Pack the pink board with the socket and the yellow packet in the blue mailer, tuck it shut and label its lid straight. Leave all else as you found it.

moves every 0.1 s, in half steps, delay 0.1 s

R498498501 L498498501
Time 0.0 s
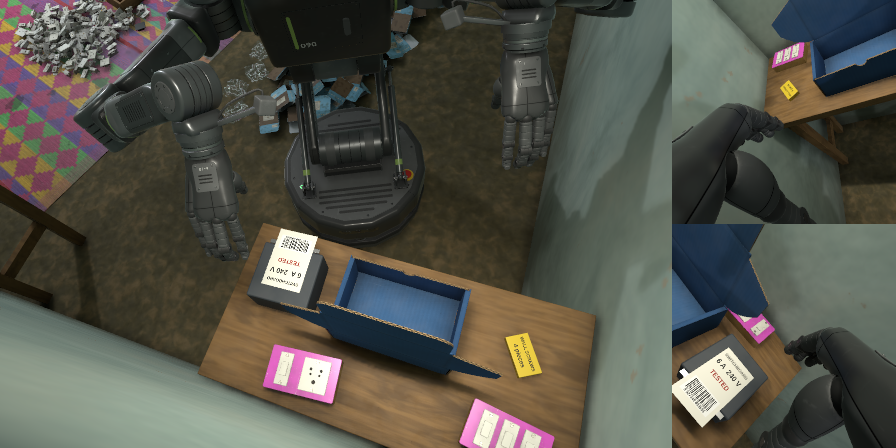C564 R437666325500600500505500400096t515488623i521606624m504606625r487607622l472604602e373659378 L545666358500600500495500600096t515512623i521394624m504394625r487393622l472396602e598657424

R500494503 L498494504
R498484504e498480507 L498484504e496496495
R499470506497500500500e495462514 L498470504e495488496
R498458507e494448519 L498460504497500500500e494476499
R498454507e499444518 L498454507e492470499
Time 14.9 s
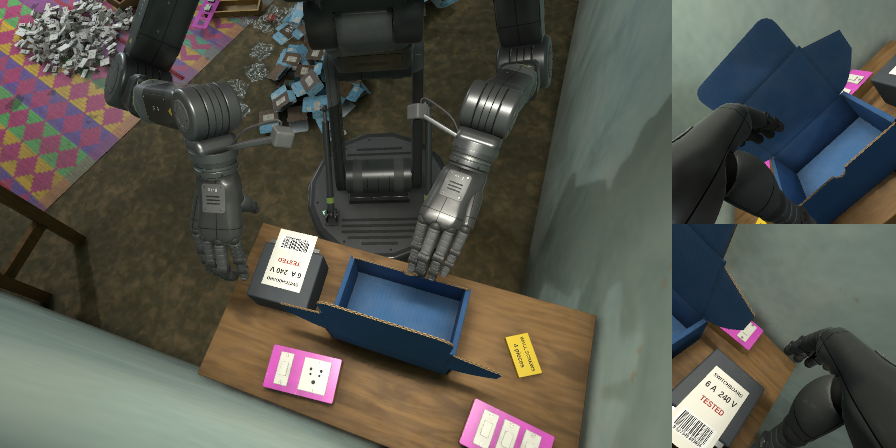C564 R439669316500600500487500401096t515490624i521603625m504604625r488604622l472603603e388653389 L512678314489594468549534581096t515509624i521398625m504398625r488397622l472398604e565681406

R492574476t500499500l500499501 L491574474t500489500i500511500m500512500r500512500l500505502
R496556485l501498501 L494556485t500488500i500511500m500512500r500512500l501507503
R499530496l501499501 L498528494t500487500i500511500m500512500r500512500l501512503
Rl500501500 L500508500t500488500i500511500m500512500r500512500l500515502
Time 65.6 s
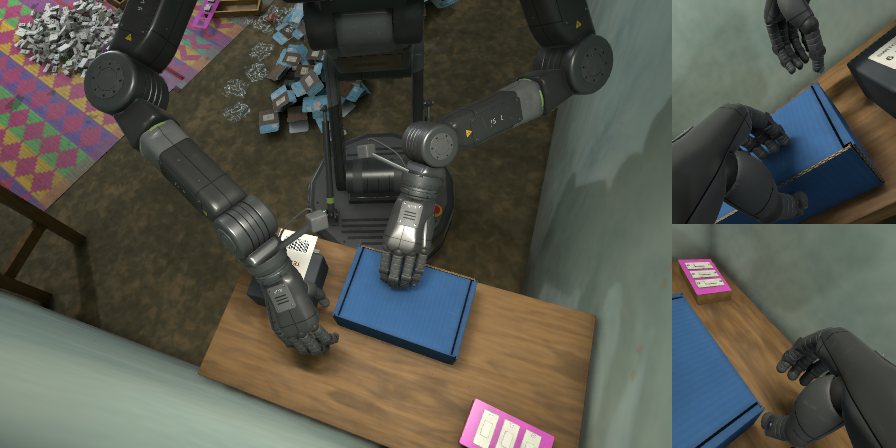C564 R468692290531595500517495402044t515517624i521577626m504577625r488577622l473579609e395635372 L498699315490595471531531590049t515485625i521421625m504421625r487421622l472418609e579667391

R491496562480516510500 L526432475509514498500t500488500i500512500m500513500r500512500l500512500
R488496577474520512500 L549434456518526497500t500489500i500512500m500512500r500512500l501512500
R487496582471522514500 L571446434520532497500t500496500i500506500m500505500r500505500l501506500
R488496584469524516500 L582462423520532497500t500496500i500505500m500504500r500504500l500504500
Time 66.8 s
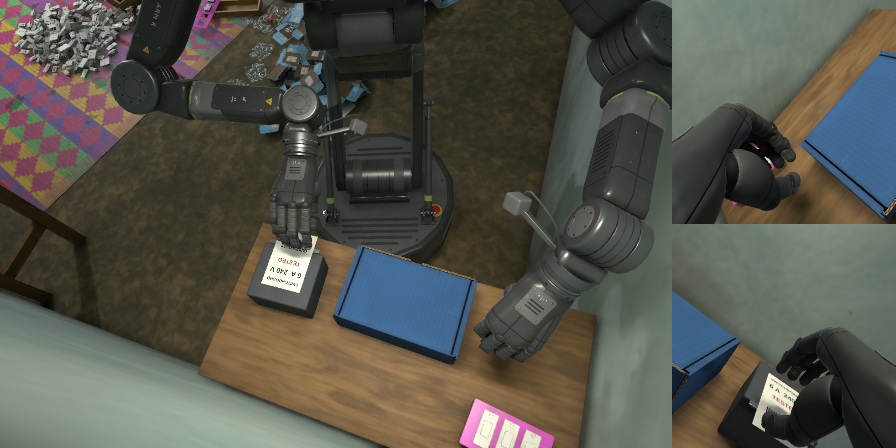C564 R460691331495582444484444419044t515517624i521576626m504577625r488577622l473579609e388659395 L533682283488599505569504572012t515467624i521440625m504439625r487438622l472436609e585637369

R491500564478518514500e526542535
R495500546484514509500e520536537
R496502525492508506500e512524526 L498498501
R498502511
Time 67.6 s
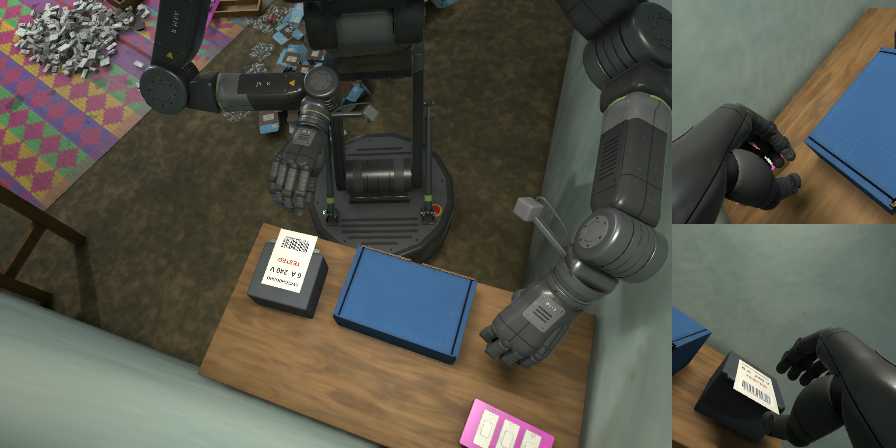C564 R457691344479571432480429432044t515517624i521576626m504577625r488577622l473579609e393669404 L535682282489599506570503571013t515467625i521439625m504439625r487438622l472436609e584636367

R495514494485500504500e504510515
R497520492482500506500i500495500r500495500l500495500e506516525
R497522492480500507500t500504500i500494500m500496500r500495500l500495500e508514521
R496522491479500506500t500504500i500495500m500496500r500495500l500495500
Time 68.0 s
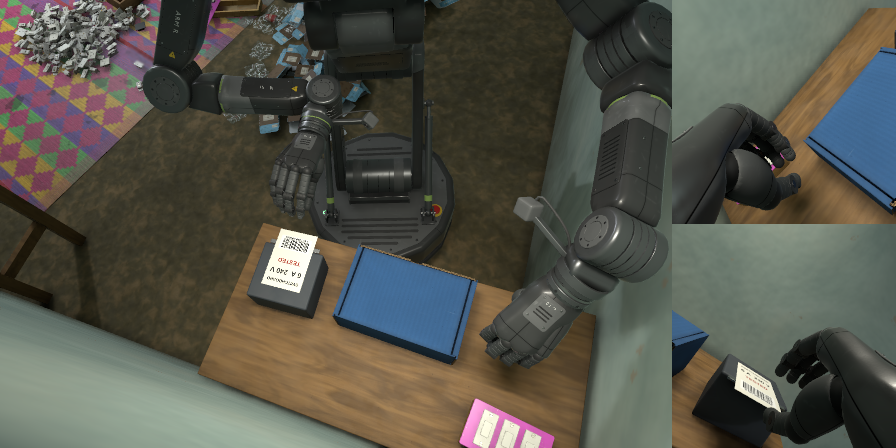C564 R456693343478565427481424438035t515522624i521571626m504572625r488572622l473574609e394670406 L535681282489599506570503571013t515467625i521439625m504439625r487438622l472436609e584636368

R496522491479498506500t500504500i500494500m500496500r500495500l500495500
R496520491479500506500t500504500i500494500m500496500r500495500l500495500
R496522491480500507500t500504500i500494500m500496500r500495500l500495500
R495522486480500507500t500505500i500494500m500496500r500495500l500495500
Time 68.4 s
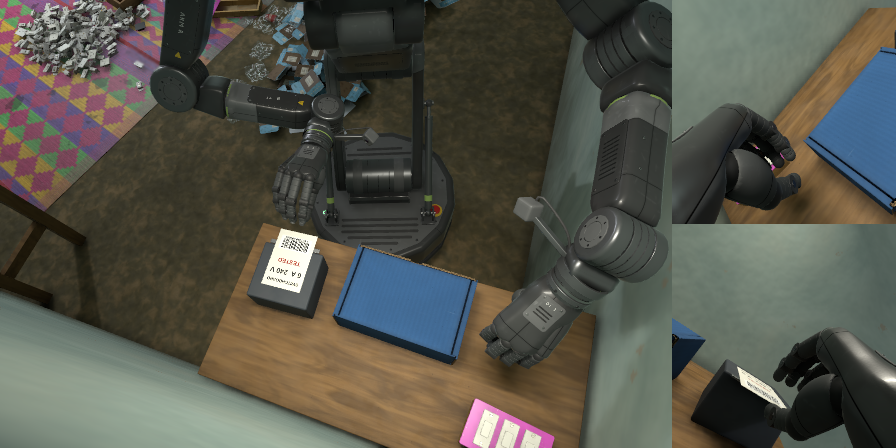C564 R456698340475551417485414451023t515527624i521563626m504566625r488565622l473567609e397673407 L535682282489599506570503571013t515467625i521439625m504439625r487438622l472436609e584636367

R493518480482500506500t500505500i500494500m500496500r500495500l500495500
R488512471484500505500t500505500i500494500m500496500r500495500l500495500
R488508467487500502500t500505500i500494500m500496500r500495500l500495500
R492502479t500505500i500494499m500495500r500495500l500495500
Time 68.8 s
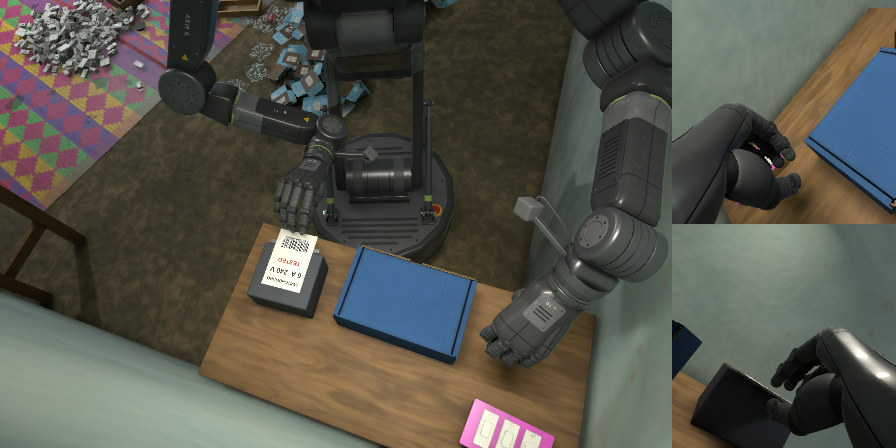C564 R454701334473539412489408462011t515533624i521556626m504561625r488559622l473560609e400673406 L535682282489599506570503571013t515467625i521439625m504439625r487438622l472436609e584636367

R497500492t500505500m500495500r500495500l500495500
Rt500505500i499499500m500495500r500495500l500495500
Rt500505500m500495500r500496500
Rt500502500m500495500
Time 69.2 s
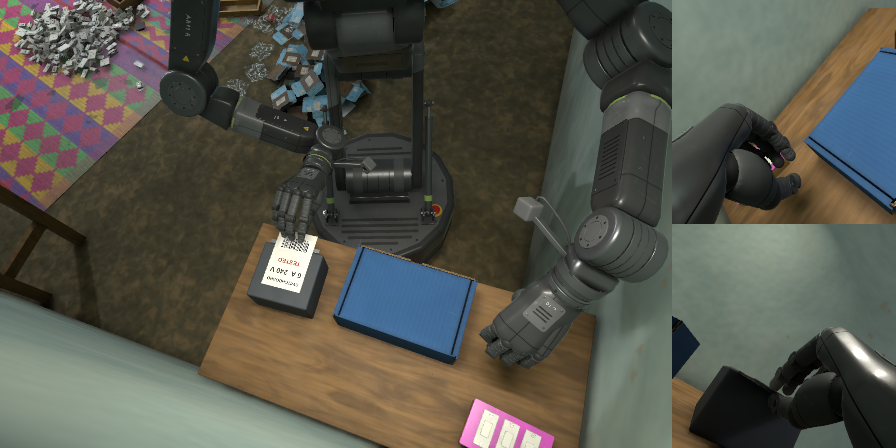C564 R453701332473537411489407464002t515538625i521553626m504556625r488553622l472555609e400673405 L535681282489599506570503571013t515467625i521439625m504439625r487438622l472436609e584636368

Rt500503499i500496499m500500499l500497500
Rt501509497i500493498m500500499r500498499l500497500
R497496500t501514495i500491497m500498499r500497499l500497500
R496482498t501516494i499490496m500497499
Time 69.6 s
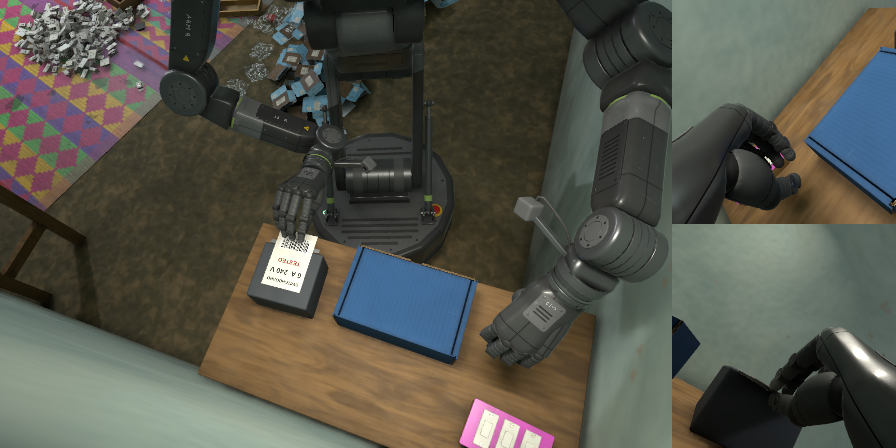C564 R454701332473537411489407464000t515538625i521553626m504554625r487552622l472551609e401673405 L535682282489599506570503571013t515467625i521439625m504439625r487438622l472436609e584636367

R495464494i499490496m500497499
R494452489r501496498l500499500e482484483
R495446486m500497499
R494442485r500498499
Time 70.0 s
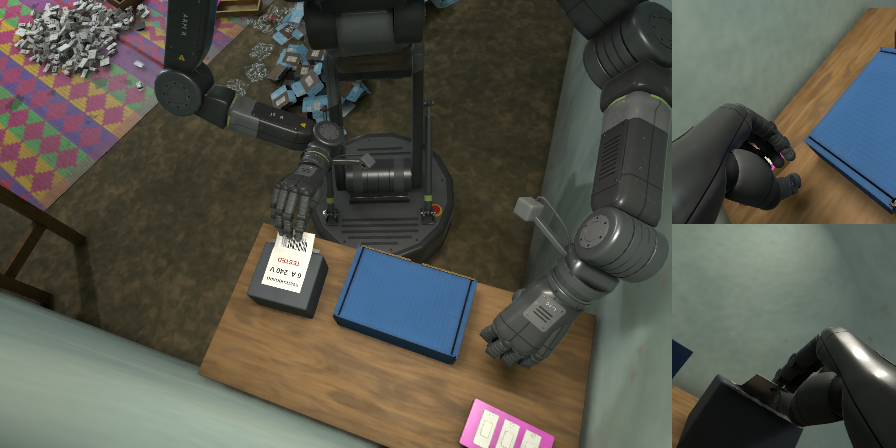C564 R453696331473538411489407464000t515541624i521552626m504553625r487550621l472549609e398671404 L535682282489599506570503571013t515467625i521439625m504439625r487438622l472436609e584636367

R495440486m500497498
R500432487t501512496r500501500
R514432489e499484476
R546450481498502501500
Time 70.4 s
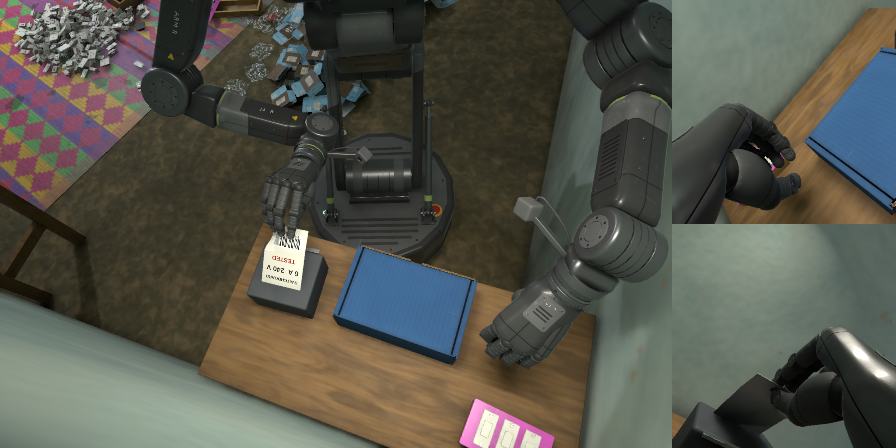C564 R452684328473538411489407464000t515542624i522552626m504553625r488548620l472549609e394668401 L535681282489599506570503571013t515467625i521439625m504439625r487438622l472436609e584636368

R574476469498504501500
R591494464
R595498463500504500500e597516462
R595500463e601508464
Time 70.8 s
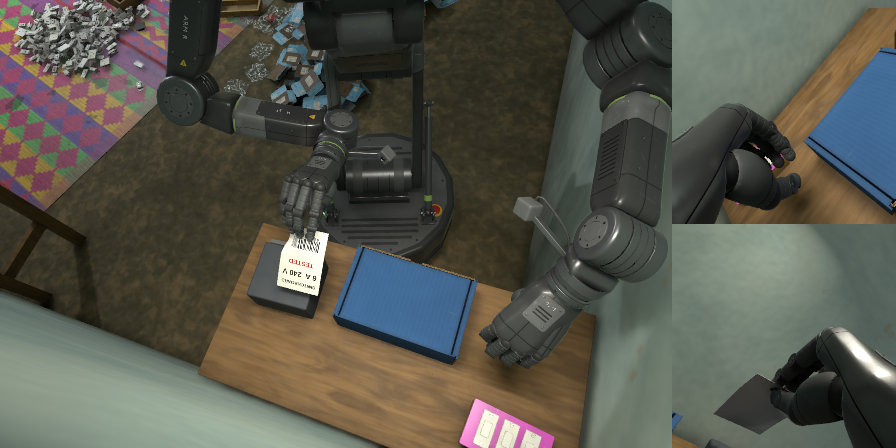C564 R465678322471537412489407465000t515542624i522552626m504554625r488549620l472549609e406670395 L535682282489599506570503571013t515467625i521439625m504439625r487438622l472436609e584636368

R592498463500504500500e602504469
R591498464e604500475
R592498466499502498500e606494478
R589498465499502498500e605482476
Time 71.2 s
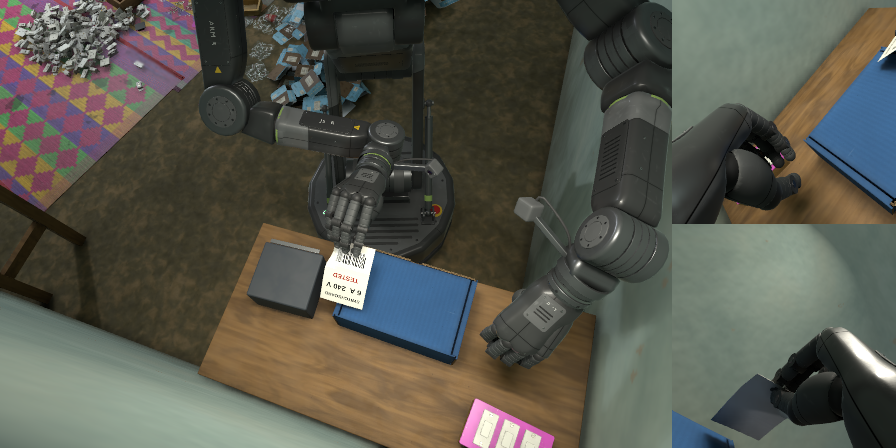C564 R484678315469537413488407465000t515542624i522552626m504554625r488549620l472549609e427671388 L535682282489599506570503571013t515467625i521439625m504439625r487438622l472436609e584636368

R588500467502504499500e606476481
R570498473e589478488
R550498483t502512496i499490496m501495498e565484496
R524498492500500500500
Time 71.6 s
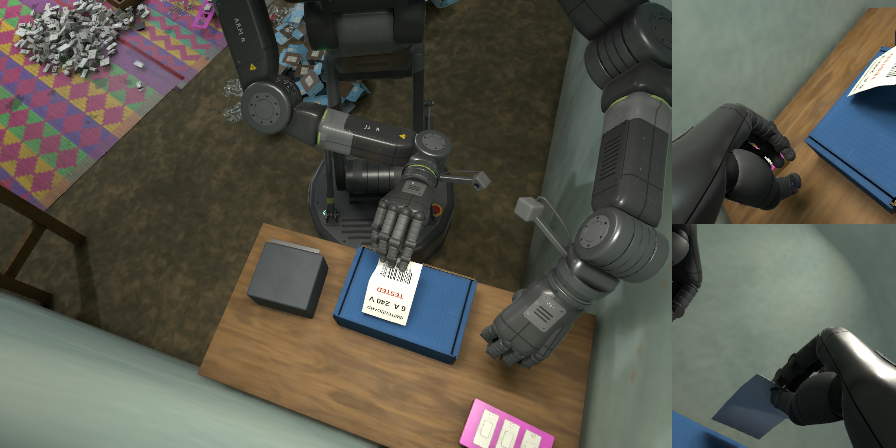C564 R503678307467538413487407465000t515542624i522552626m504554625r488549620l472549609e450666385 L535682282489599506570503571013t515467625i521439625m504439625r487438622l472436609e584636368

hold
hold
hold
hold
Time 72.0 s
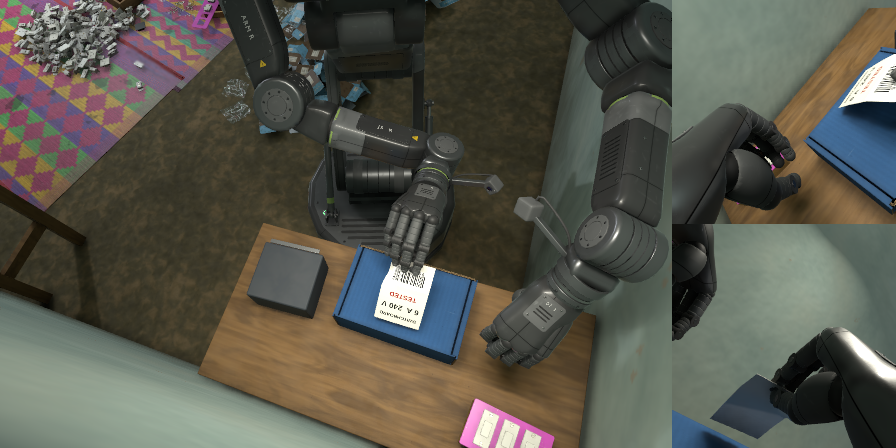C564 R505678306467537414487407465000t516542624i522552626m504553625r488549620l472549609e451666385 L535681282489599506570503571013t515467625i521439625m504439625r487438622l472436609e584636368

hold
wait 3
R497508500498504494500
R498520497497508490500 L495498504
R500530500503508490500 L477500510500504500500
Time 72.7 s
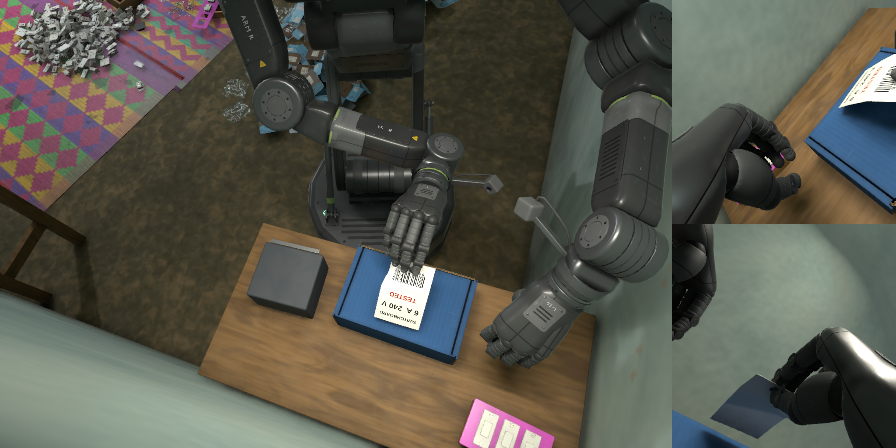C564 R505679306466538414484407466000t516542624i522552626m505553625r488549620l472549609e454666386 L535681282489599506570503571013t515467625i521439625m504439625r487438622l472436609e584636368

R499534506510504493500e518498504 L455504516500508500500
R499528508517502492500e501496494 L427506523500514500500
R498518507523500490500e494496492 L410508527500516500500
R500516507527500490500 L401508532500518500500
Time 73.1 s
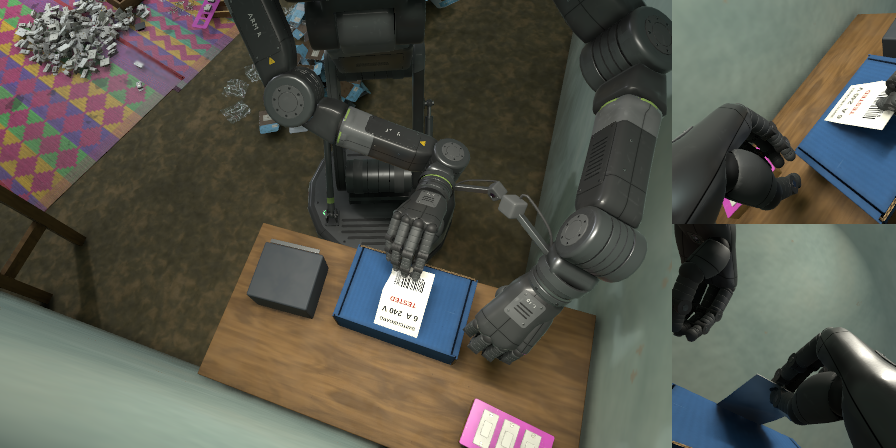C564 R505686307466544417479410461000t516542624i522552626m505553625r488549620l472549609e456666386 L527683284489599507574503567013t515467625i521439625m504439625r487438622l472436609e582637367

R500518507529500488500 L404512532500518500500
R502520509529500488500e493500498 L416524528500514500500
R500520507529500488500e490494487 L434534522500510500500
R499516506524500489500e491490484 L453542518
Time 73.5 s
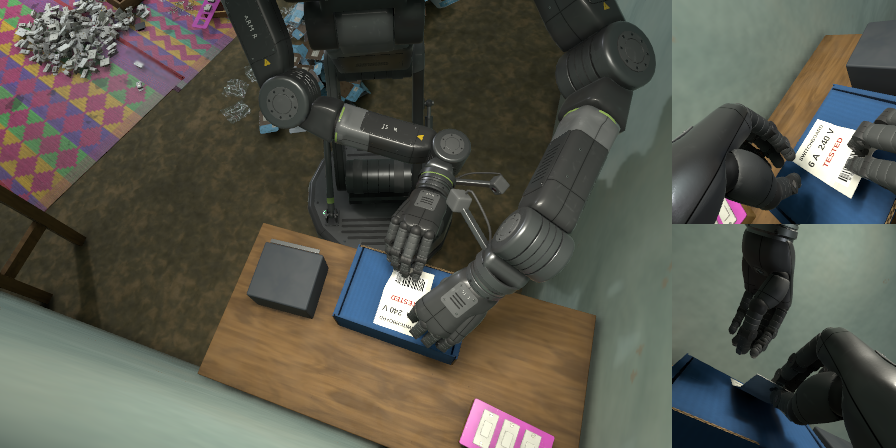C564 R506691308470564429472423443000t516542624i522552626m505553625r488549620l472549609e454665385 L507687291490599508582503558013t515467625i521439625m504439625r487438622l472436609e572641364

R500512503520500493500e494492489 L468546514
R500506503512500496500e498494494 L483544508
L494538505
R498500501 L498520501
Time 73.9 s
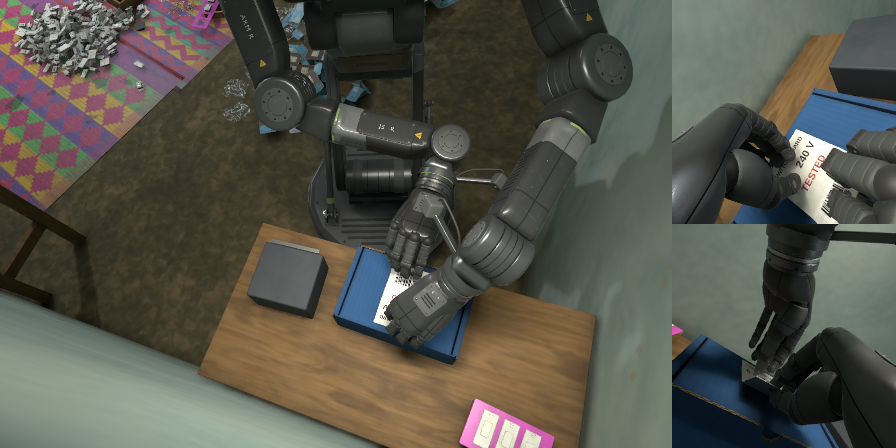C564 R506694309473573437469431434000t516541624i522552626m505553625r487550621l472549609e453664384 L501695292490599509583503556013t515467625i521439625m504439625r487438622l472436609e569644365

hold
Lt499499500
hold
hold
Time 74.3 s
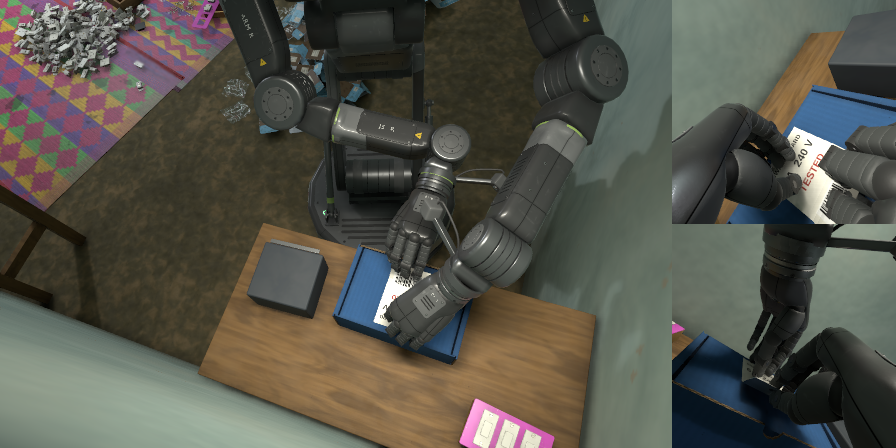C564 R506694309473573437469432434000t516541624i522551626m505553625r487551621l472549609e453664384 L501696292490599508583504556014t516468625i521439625m504439625r487438622l472436609e568645365

Rt501506498i499495498m500498499 Lt499498499m500499501
Rt501500500i500501500m500499500r500499500e498494494
R498496501t500499500m500501500r500501500l500501500 Lt498498499
Rt500499500i500502500m500502500r500502500l500502500
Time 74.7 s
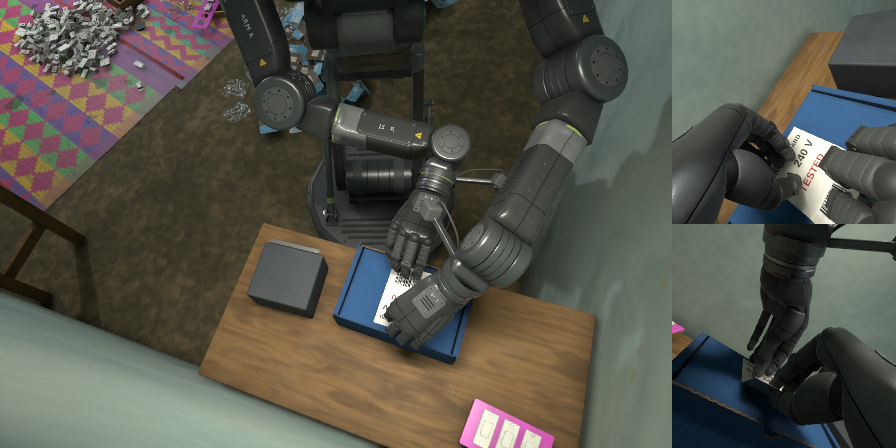C564 R506694309473573437469432434000t516540625i522552626m504553625r487551621l472549609e453664383 L501696292490599508583504556014t516468624i521439625m504440625r487438622l472436609e568645365

Rt500498500i500502500m500503500r500503500l500503500 L501512504m499498502
Rt500497500i500503500m500504500r500504500l500504500 Lt500497499i500501500m500499501
Rt500491499i500510500m500509500r500508500l499511500 Lt501493498i500503499
Rt500491499m500506500r500509500l499512500 Lt501490497i500505498m500501500
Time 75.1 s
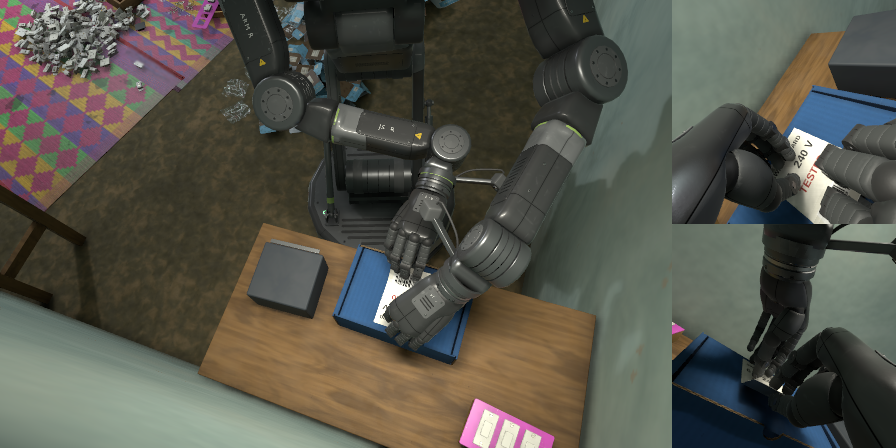C564 R506694309473573437468432434003t516537625i522554626m504556625r487554621l473552609e453663383 L501696292490599508583504556012t515467624i521439625m504441624r487438622l472436609e568645365

Rt499492499i499506500m500504500l500509500 Lt501493498i500503499r500505500l500506500
Ri499502500l501506500 L502510506t500497500m500499501r500499500l500501500
Rr500502500 Lt500500501r500499500
Re498494491 Lt499508503i500496502m500496503r500497501
